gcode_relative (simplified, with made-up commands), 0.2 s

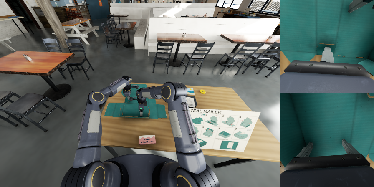R 547 -10 15, 0 0 -100, 100 -3 0, 100. L 665 115 44, 0 0 -100, -100 4 0, 0. Base. Head 0 46. Camera 53 0 744, 69 0 -72, 0 -100 0

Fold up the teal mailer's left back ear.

T2 G91 G1 X-0.5 Y-4.6 Z-11.8
